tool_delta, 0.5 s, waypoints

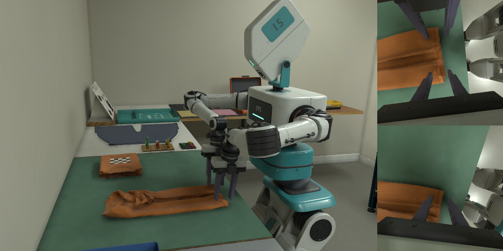R 122 582 1269, -3 99 -13, 97 6 23, 49. L 144 581 1142, -8 99 10, 97 6 23, 49. Base. Camera 1416, 0 25 97, 100 -1 0

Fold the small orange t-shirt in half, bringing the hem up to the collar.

R502501516500500500500 L498502517 B500500500
